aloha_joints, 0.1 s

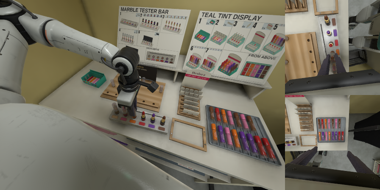R joints 124 58 -99 100 -68 107 -136, 420 -310 1131, 0 0 -100, 0 -100 0, 128. L joints 112 51 -115 131 -85 75 0, 334 190 932, 0 0 -100, -97 -23 0, 21. Torso joints 370. Base. Head 28 49. Camera 139 36 1336, 57 31 -76, 47 -88 0
[1.954, 0.882, -2.009, 2.291, -1.476, 1.312, 0.004, 0.17, 2.170, 1.012, -1.721, 1.741, -1.191, 1.868, -2.377, 1.00, 0.370, 0.000, 0.000, 0.000, 0.489, 0.862]

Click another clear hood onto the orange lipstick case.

[1.953, 0.879, -2.009, 2.290, -1.477, 1.313, 0.007, 0.27, 2.170, 1.011, -1.721, 1.741, -1.191, 1.868, -2.377, 1.00, 0.371, 0.000, 0.000, 0.000, 0.489, 0.862]
